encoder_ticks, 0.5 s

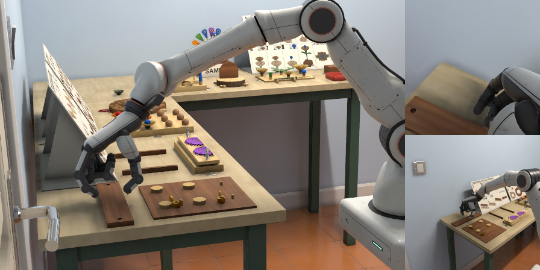R joints 18 30 85 26 45 -48, 764 -97 27, -1 27 -96, 100 -1 -1, 34, tips 22 28 162, 22 105 163, 9 62 105, -14 57 94, -31 55 84. Torso joints 341. Base. Camera 905 1393 562, -23 -94 -26, -97 24 -3
2253,2392,3010,2347,2562,1497,34,22,28,162,22,105,163,9,62,105,-14,57,94,-31,55,84,341,0,0,2048

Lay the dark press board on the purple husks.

2255,2400,3028,2377,2538,1473,34,22,28,162,22,105,163,9,62,105,-14,57,94,-30,56,84,341,0,0,2048
